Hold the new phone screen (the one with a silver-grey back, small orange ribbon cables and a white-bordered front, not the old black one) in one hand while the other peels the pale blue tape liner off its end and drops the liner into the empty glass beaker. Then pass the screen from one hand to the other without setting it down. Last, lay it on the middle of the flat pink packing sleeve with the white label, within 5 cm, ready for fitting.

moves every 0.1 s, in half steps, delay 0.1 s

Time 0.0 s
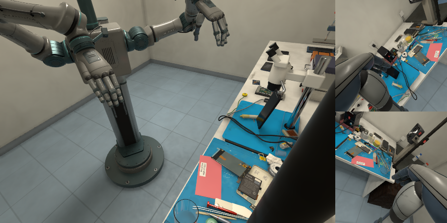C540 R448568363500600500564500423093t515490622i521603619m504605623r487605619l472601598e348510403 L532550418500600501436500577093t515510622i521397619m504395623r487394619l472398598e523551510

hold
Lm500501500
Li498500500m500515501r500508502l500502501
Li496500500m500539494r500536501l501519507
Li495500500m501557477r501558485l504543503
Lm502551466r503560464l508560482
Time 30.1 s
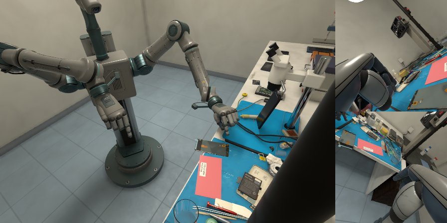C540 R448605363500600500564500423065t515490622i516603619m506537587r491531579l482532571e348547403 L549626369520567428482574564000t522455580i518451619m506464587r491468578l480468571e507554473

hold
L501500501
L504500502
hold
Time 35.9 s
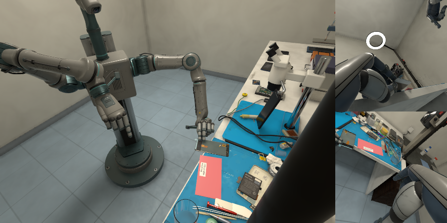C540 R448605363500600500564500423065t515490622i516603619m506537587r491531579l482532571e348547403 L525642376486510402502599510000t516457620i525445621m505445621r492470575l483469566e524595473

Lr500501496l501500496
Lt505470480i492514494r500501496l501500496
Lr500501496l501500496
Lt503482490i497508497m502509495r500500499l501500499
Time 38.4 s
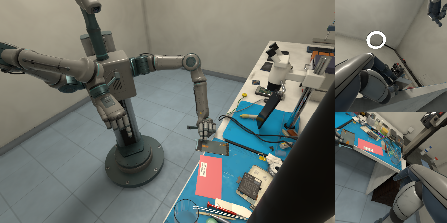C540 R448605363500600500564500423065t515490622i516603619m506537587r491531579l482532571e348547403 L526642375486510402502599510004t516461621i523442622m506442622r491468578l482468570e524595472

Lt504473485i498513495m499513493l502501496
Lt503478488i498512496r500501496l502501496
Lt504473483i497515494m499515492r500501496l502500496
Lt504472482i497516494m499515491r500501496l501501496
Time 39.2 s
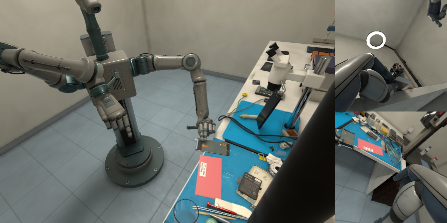C540 R448605363500600500564500423065t515490622i516603619m506537587r491531579l482532571e348547403 L526642375486510402502599510000t515457620i517446620m506446621r492471570l484470560e524595472

Lt505474485i503515494m499512493
Lt502489495i502506498m500505497r500499500
Lt500501500i498499500m501499500r500499502l500500501
Lt500503500i496498500m503497500
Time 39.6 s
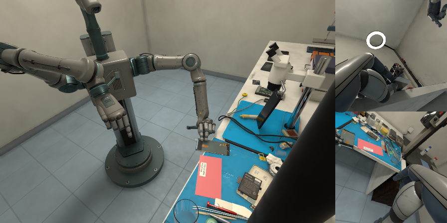C540 R448605363500600500564500423065t515490622i516603619m506537587r491531579l482532571e348547403 L526642375486510402502599510000t515458620i520445621m502445621r492472568l483470558e524595472

Lt500505500i498496500m501496500r500500501
Lt500517501i500485502m501486501r500499503l500500504
Lt500517501i502487501r499499506l499499507
Lt500512501i504490501m501490501r499499503l499498509
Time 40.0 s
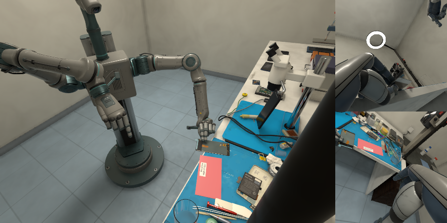C540 R448605363500600500564500423065t515490622i516603619m506537587r491531579l482532571e348547403 L526642375486510402502599510018t515469621i517436622m505435622r492470571l483470561e524595472

Li504496500r499499503
Li504497500r500499503l500499505
Ll500499502
Lr500500502l500499502
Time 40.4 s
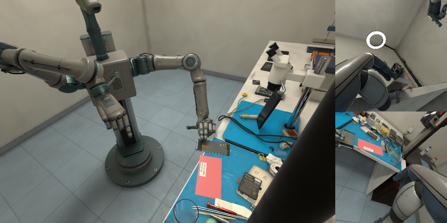C540 R448605363500600500564500423065t515490622i516603619m506537587r491531579l482532571e348547403 L526642375486510402502599510033t514477622i522429622m506429623r491469576l482468568e524595472

Lt501497500i501501500m500503500
hold
Li501501501m500502500
hold
Lt500501500
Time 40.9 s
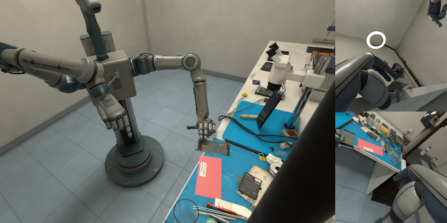C540 R448605363500600500564500423065t515490622i516603619m506537587r491531579l482532571e348547403 L526642375486510402502599510029t515474622i524429623m506431623r491469578l482468570e524595472

Lt500494499i499501499m500503499r500500499l501500500
Lt500498500i500504500m500503500l501500501
Lt500497500i500506500m500504500
Lt500498501i500504500l500500501
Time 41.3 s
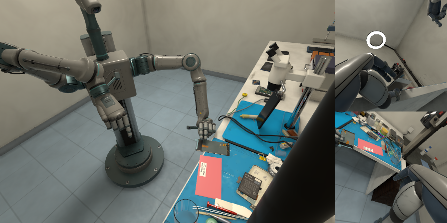C540 R448605363500600500564500423065t515490622i516603619m506537587r491531579l482532571e348547403 L526642375486510402502599510024t515471621i523431623m506434622r491469578l482468570e524595472

Lt500495499i499503499m500502499
Lt502483494i499509498m500509497r500501496l501500497
Lt500497499i500502500m500501500r500500499l501500500
Lt501491497i500505499m500504499r500501497l501500498
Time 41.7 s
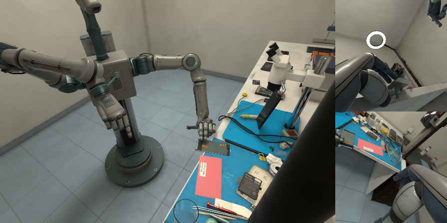C540 R448605363500600500564500423065t515490622i516603619m506537587r491531579l482532571e348547403 L526642375486510402502599510006t516461619i523440622m506440621r491469577l482468569e524595472

Lt499509503i501496501m500495502r500499501l500499502
Lt499503503i501501500m500501501
Lt499503503
Li500502500
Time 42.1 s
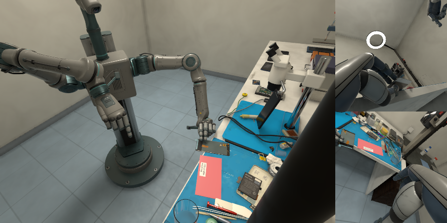C540 R448605363500600500564500423065t515490622i516603619m506537587r491531579l482532571e348547403 L526642375486510402502599510012t515466621i524439622m506439622r491468578l482467570e524595472

Lt500497499i499499500l500500501
Lt501488496i499503499m500505498r500501497l501501498
Lt500496500i500504499m500504500r500501500l500500501
Li500502500m500503501
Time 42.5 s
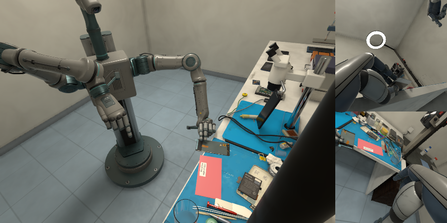C540 R448605363500600500564500423065t515490622i516603619m506537587r491531579l482532571e348547403 L526642375486510402502599510002t516459620i523441622m506443622r492469577l482468569e524595472

Lt499506501i500499500m500497501r500500501
hold
Lt500503500i500504499
Li500504499
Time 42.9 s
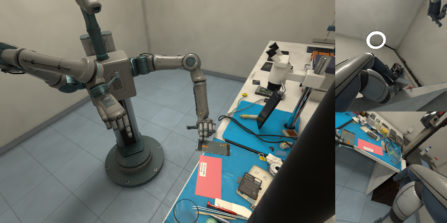C540 R448605363500600500564500423065t515490622i516603619m506537587r491531579l482532571e348547403 L526642375486510402502599510007t515464621i523441622m506441623r492469578l481468571e524595472

Li500504499
Lt500498500i500501500m500501500
Lt502484494i499507498m499508497r500501497l501500498
Lt504470485i497514495m499515493r500501496l502501496
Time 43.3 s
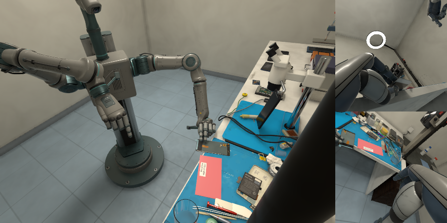C540 R448605363500600500564500423065t515490622i516603619m506537587r491531579l482532571e348547403 L526642375486510402502599510005t515463622i524446621m506441623r492469578l481468571e524595472

Lt506466479i496518492m499518490r500501496
Lt506469480r500501496l502501496
Lt506468480i496518491m499516491r500501496l502501496
Li496519491m500515492r500501496l501501496
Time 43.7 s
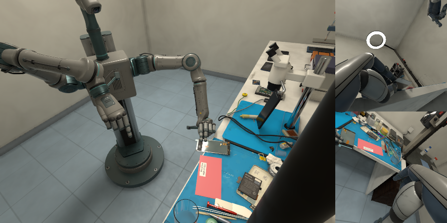C540 R448605363500600500564500423065t515490622i516603619m506537587r491531579l482532571e348547403 L526642375486510402502599510000t515458620i522447621m505446621r492470574l483469565e524595472

Li497520491r500501496l501501496
Li496519491r500501496l501500496
R501500499t500505500i499496501 L500498500r500501496
R518496496495498491500t500512500i499489503 L500490500r500501496l500500498
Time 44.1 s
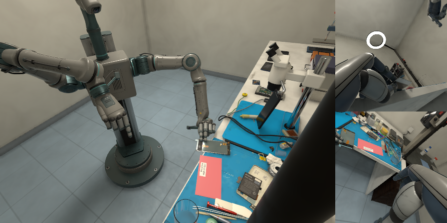C540 R448605363500600500564500423065t515490622i516603619m506537587r491531579l482532571e348547403 L526642375486510402502599510000t515458620i523447621m506446621r492471570l484470561e524595472

R537490492486496483500t500512500 L500478500r500501496l500500498
R544488491485494478500t500511500i500492502 L500462500
R545486492485494478500t500512500i500490502 L500450500
R547488491484494477500t500511500i500489501 L500442494500498500500e502470534
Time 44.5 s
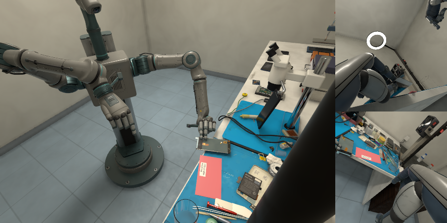C540 R457603361512599492566486426045t515504622i515592622m506537587r491531579l482532571e350548402 L526636375486510402502599510000t515458620i523447621m506446621r492472566l483470557e524590476

R547490491484494477500t500508500i500488501 L500436489r500499498l500499500
R545490490485494478500t500506500i500488500 L502436484497496500500
R545488490484494477500t500504500i500486500 L500438477496494498500
R545488490484494477500t500504500i500488500 L501442472496494498500r499499498
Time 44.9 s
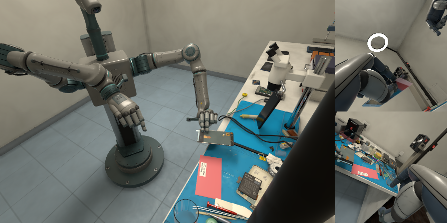C540 R468600359529594481565466432027t515515622i515576623m506536587r491531579l482532571e353549401 L527622372489509401502600509000t515458620i523447621m506446621r492472565l483469557e524584481

R545490490485494478500t500506500i500493500 L501444466496494498500
R545490490484494477500t500508500i500495500 L502448459496492498500
R545490490484494477500t500508500 L502454453497490497500
R547490488484494477500t500507500i500499500 L503462448496488498500
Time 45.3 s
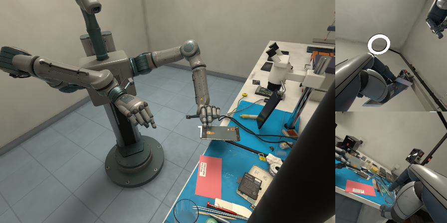C540 R479598357545585472561448441014t515522622i515566623m506536587r491531579l482532571e358553397 L527610364494507400503600507000t515458620i523447621m506446621r492471564l483469556e522579477

R547490488485494476500t500508497i501490498m500499499r500499498l501500499 L501470443494488497500
R546490487485494476500t500503500i500499500m500500501r500500499l501500500 L501478441494488497500
R546490487484494477500t501508498i501492499m500500499r500500498l501500499 L503482439496488498500
R547490488484494477500t500501501i499505501m500500501r500501500l500500501 L503486445496488498500
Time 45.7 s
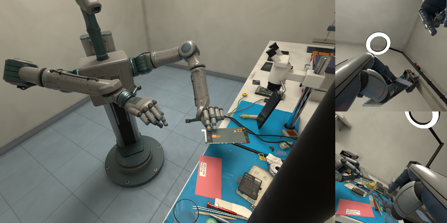C540 R488595355558574467555434449003t515529621i516560622m506536586r491531578l482532570e361560392 L528604353501504400504600504000t515458620i523447621m506446621r492471564l483469556e520579469

R548492487484494477500r500500499 L501490458497490497500
R551496484485494478500r500499500 L502494476499494499500
R553500483486496480500r500499500 L502498493
R554504481488496481500 Lt505469481m499515491r500500498
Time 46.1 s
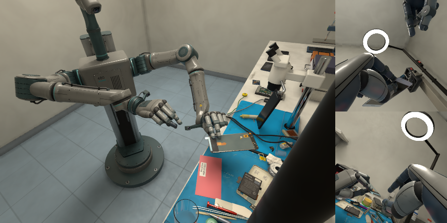C540 R500593352571559462545420460004t515531622i515564623m506536587r491531578l482532570e369572386 L529602343508501400505600502000t515458620i523447621m506446621r492471564l483469556e517580460

R553510480489498486500
R546516478493500490500e548552498
R539520480r500500499e538544502
R523514486499500499500
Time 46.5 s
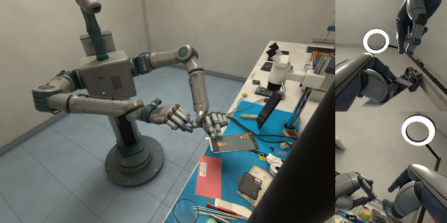C540 R512595348577549460537413466005t515530622i515565623m506536587r491531579l482532571e379584385 L529602343508501400505600502000t515458620i523447621m505446621r492471564l483469556e516579460

hold
hold
hold
hold
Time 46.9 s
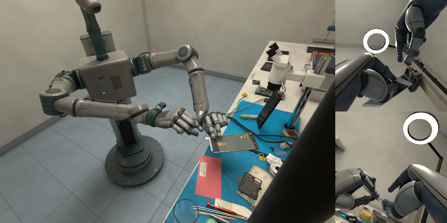C540 R514597346578548460537413467005t515530622i515565623m506536587r491531578l482532571e383587385 L529602343508501400505600502000t515458620i523447621m505446621r492471564l483469556e517579460

R509508495494500497500
R516516490489500494500
R519520490487500493500
R519518490486502491500
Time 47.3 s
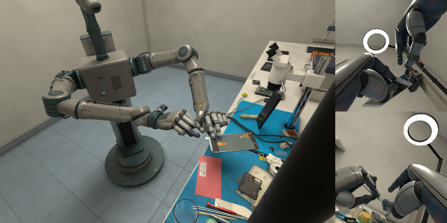C540 R517599345579544457534410472005t515530622i515565623m506536587r491531578l482532571e386593385 L529602343508501400505600502000t515458620i523447621m505446621r492471564l483469556e517579460

R519518490485502493500
R517518492486500494500
R510512496492500494500
hold
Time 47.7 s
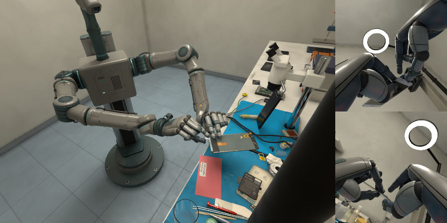C540 R521602343581535453529406481005t515530622i515565623m506536587r491531578l482532571e391599387 L529602343508501400505600502000t515458620i523447621m505446621r492471564l483469556e517579460

hold
hold
Rt500504500i501496499
R501500501t500505499i501495499m500500499r500500499l501501500
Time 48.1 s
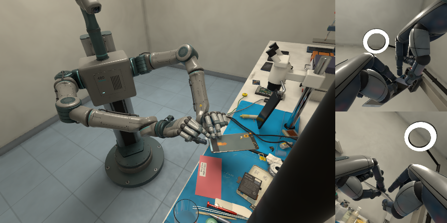C540 R521602343581534453528406481004t515531622i516564622m506536587r491531578l482532571e391599387 L529602343508501400505600502000t515458620i523447621m505446621r492471564l483469556e517579460

Rt499504500i500498500
Rt500502500i500499500
Rt501506498m500500499r500500498l500500499
Rt500502500i500498499m500500501r499500500l500500501
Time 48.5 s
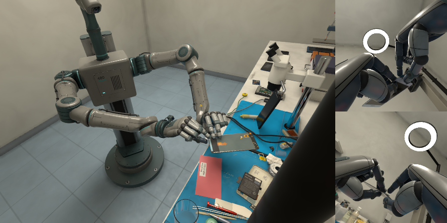C540 R521602343581534453528406481000t515535622i516561622m506536586r491531578l482532570e391599387 L529602343508501400505600502000t515458620i523447621m505446621r492471564l483469556e517579460

Rt500503499i500497499m500500501r500500499l500500501
Rt501508497i502490498m500499497r500499497l501500498
Rt502516493i503484495m500498496r501499496l502499496
Rt502515493i503485495m500498496r500499496
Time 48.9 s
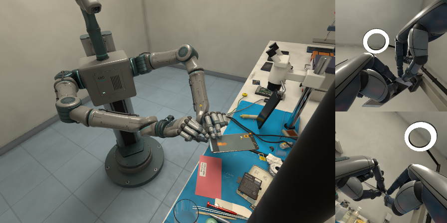C540 R521602343581534453528406481000t516541620i517555621m506536586r491531576l482532569e391599387 L529602343508501400505600502000t515458620i523447621m505446621r492471564l483469556e517579460

Rt501515495i502486495m500498496r500499496l502500496
Ri501487495m501498496r500499496l502500496 L500500500
Rt501516493i501486494m501498496r500499496l501500496
Rt502522491i503483493m500498496r500499496l501499496
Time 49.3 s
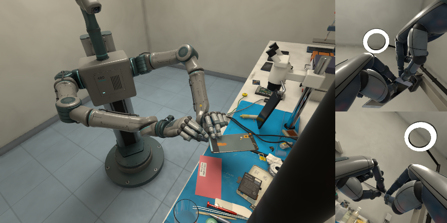C540 R521602343581534453528406481000t516541621i517552620m506535583r492530572l483531563e391599387 L529602343508502400505600502000t515458620i523447621m505446621r492471564l483469556e517579460

Rm500498496r500499496l500499496 Lt505470482i495520490
Rr500499496
Rt502522490m501499496r500499496l500500498
hold
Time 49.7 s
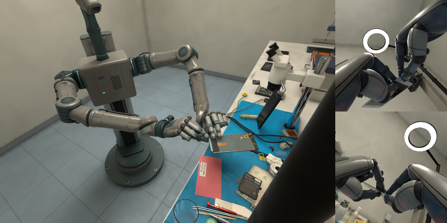C540 R521602343581534453528406481000t516542622i518552620m506534581r492528567l483530558e391599387 L529602343508501400505600502000t515458620i523447620m505447621r492471564l483469556e517579460

R500500500500500503500m500499496r500500497l501501499
R500496500500500508500e493494498
R501492501500500514500t502523489i502484493m500499496r500500497
R501488501500500517500m501499496r500501497
R501488501500500517500
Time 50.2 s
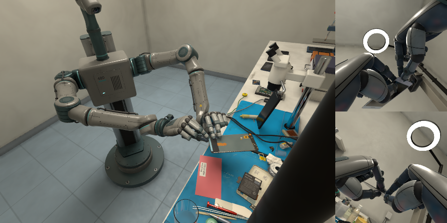C540 R521601343578540452535408481000t516542622i518552620m506534579r492528565l483531557e390596387 L529602343508501400505600502000t515458620i524447621m505447621r492471564l483469556e517580460

R501488501501500518500m500499496
R504488502500500517500
R503492503500500511500m500499496
R501496501m501499496
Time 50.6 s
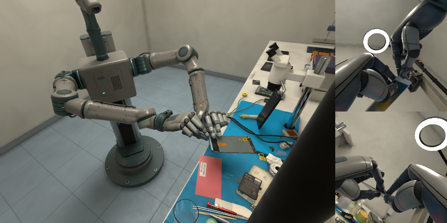C540 R521600343573549452546413481000t516542622i517552620m506534576r492529564l483531556e390589388 L529601343508501400505600502000t516458620i524446621m505448620r492471564l483469556e517580461

Lt503470482i494523489m500512493
Rm500499496
hold
R501494501498500504500
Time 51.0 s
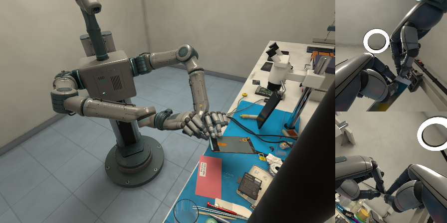C540 R521600343572550452547414481000t516543622i517553620m507533572r492529564l483531556e390588388 L529602343508501400505600502000t516458620i524446621m503449620r492471564l483469556e517580461

R501492501500500508500
R501492501501500510500
R501492501500500508500
R500494500500500506500
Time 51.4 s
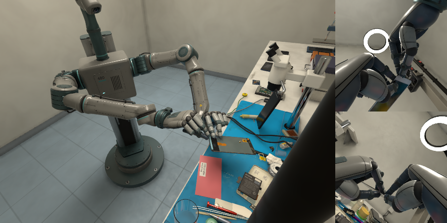C540 R521599343569554452552417481000t516542622i517553620m507533571r492529564l483531556e391584390 L529601343508501400505600502000t516458620i524446621m503449620r492471564l483469556e517580461

Lt501470482
hold
Rt503523488i503484494
R501496501499500501500
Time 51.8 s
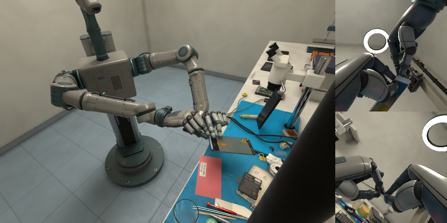C540 R521599343568555452553418481000t516542622i517552620m507533571r492529564l483531556e391583390 L529601343508501400505600501000t516458620i524446621m503449620r492471564l483469556e517580461

R501494501500502506500 Li494524488
R503490503500502508500
R503490503500500506500
hold
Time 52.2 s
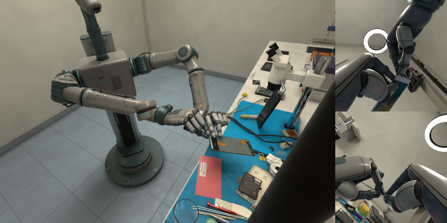C540 R521598343566558452557420481000t517542622i517552620m507533571r492529564l483531556e393579392 L529601343508501400505600501000t516458620i523445621m503450620r492471564l483469556e517580461

R500498500t502524487i503486494
Lt500470483i495526487
hold
R501494501498500504500
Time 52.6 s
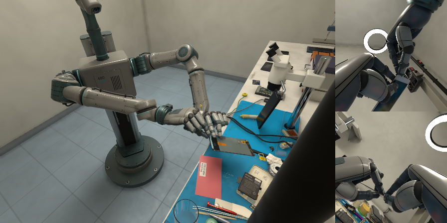C540 R521598343565558452557420481000t517542622i517552620m507533571r492529564l483531556e393579392 L529601343508501400505600501000t516458620i523445621m503450620r492471564l483469556e517580461

R501492501500500508500
hold
R500494503 Lt499470482m502509494
hold
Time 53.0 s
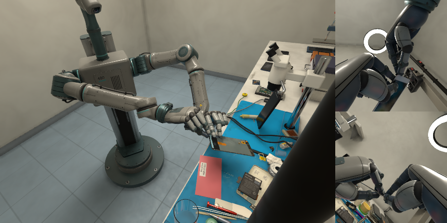C540 R522597343563561452560422481000t517542622i517552620m507533571r492529564l483531556e394576394 L529601343508501400505600501000t516458621i523445621m503450620r492471564l483469556e517579461

hold
R500494503498500504500 Lt498470482m502510494
R499494501500500508500e505480511
R499494501500502511500t501525486i502487494 Lm501508495
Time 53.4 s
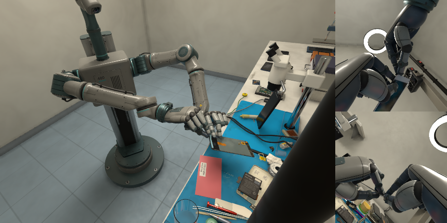C540 R521597343561562451562424481000t517542622i517552620m507533571r492529564l483531556e394574395 L529601343508501400505600501000t516459621i523445621m507450620r492471564l483469556e517579461

R497494503500502511500 Lm499503499
hold
R499494501 Lm501508496
Lm500506496
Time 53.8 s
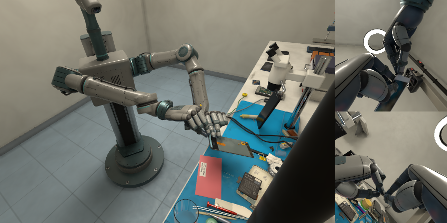C540 R521597344558565451566427480000t517542622i517553620m507533571r492529564l483531556e396571398 L529601343508501400505600501000t516458621i523444621m506449621r492471564l483469556e517579461

Lt497470482m499505497
R497494500501500501500
R499492499506502500500
R500490494513504499500
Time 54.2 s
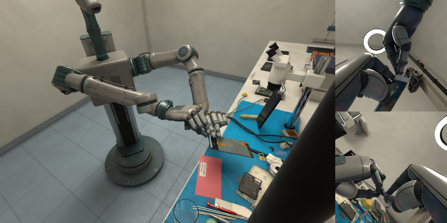C540 R521597343557567452566428478000t517542622i517553620m507533571r492529564l483531556e396570399 L529601343508501400505600501000t516458621i523444621m506449620r492471564l483469556e517579461

R500490494516504499500
R499490496514504497500
R499490496
hold
